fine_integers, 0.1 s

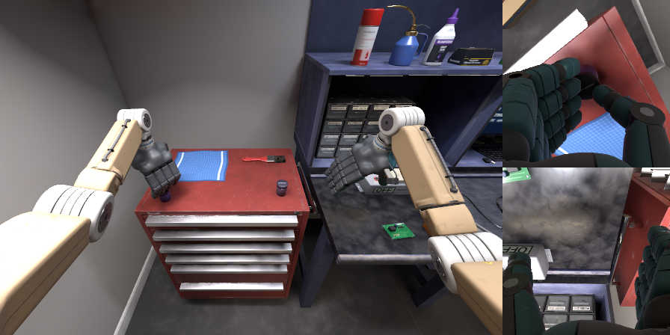R 647 -390 122, 25 0 -97, 0 100 0, 156, tips 0 -96 181, 43 93 184, 14 93 184, -14 93 184, -43 93 184. L 678 349 76, 1 -2 -100, 58 82 -1, 16, tips 0 23 181, 43 -19 183, 14 -19 183, -14 -19 183, -43 -19 183. Camera 101 -7 595, 80 0 -60, 0 -100 0
64714,-38972,12173,-13,28893,-45,15640,0,-9589,18060,4273,9293,18364,1424,9293,18364,-1424,9293,18364,-4273,9293,18364,67842,34859,7602,9463,29833,-189,1554,0,2279,18056,4273,-1856,18301,1424,-1859,18301,-1424,-1851,18299,-4273,-1856,18301

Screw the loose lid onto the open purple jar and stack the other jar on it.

64828,-38910,12155,-20,28900,-60,15640,0,-9581,18064,4273,9284,18368,1424,9284,18368,-1424,9284,18368,-4273,9284,18368,67068,35376,4390,9867,29859,117,1875,0,2294,18051,4273,-1916,18305,1424,-2659,18701,-1424,-2653,18698,-4273,-1916,18305
